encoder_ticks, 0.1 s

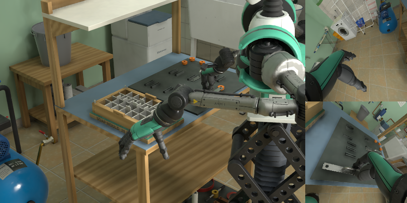R joints -52 43 13 138 -1 -73 80, 253 -382 865, 0 0 -100, 67 -74 0, 0, tips 15 41 124, 24 51 125, 6 53 124, -10 40 64, -21 39 58. L joints 88 119 -90 129 82 -50 13, 336 449 1069, 0 0 -100, -100 0 0, 96, tips 15 12 123, 21 -106 124, 4 -106 125, -13 -107 122, -28 -104 102. Torso joints 351. Base. Camera 46 1548 1833, 21 -86 -47, -98 -22 -3
1462,2541,2201,3619,2037,1219,2959,0,15,41,124,24,51,125,6,53,124,-10,40,64,-21,39,58,3052,3405,1030,3515,2982,1477,2192,96,15,12,123,21,-106,124,4,-106,125,-13,-107,122,-28,-104,102,351,0,0,2048

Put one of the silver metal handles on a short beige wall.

1455,2541,2221,3636,2052,1206,2949,0,16,50,121,23,47,124,6,50,123,-10,40,61,-20,39,56,3052,3404,1030,3515,2982,1477,2193,96,15,12,123,21,-106,124,4,-106,125,-13,-107,122,-28,-104,102,351,0,0,2048
